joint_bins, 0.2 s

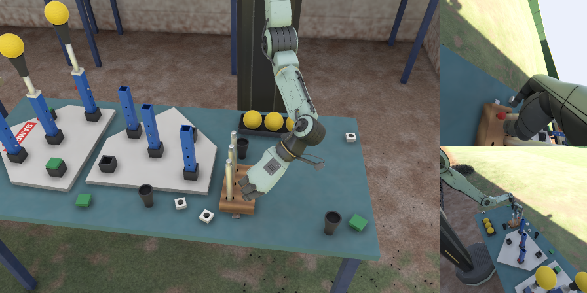R joints -19 28 55 -47 -78 44, 672 39 97, -22 -45 -86, 89 -45 0, 20, tips 20 29 148, 20 83 150, 8 52 89, -14 49 79. Torso joints 711. Base. Camera 1377 113 991, -69 -16 -71, -19 98 -3

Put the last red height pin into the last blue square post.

128 128 126 128 129 129 43 128 128 128 128 128 128 128 128 128 128 128 128 128 128 128 128
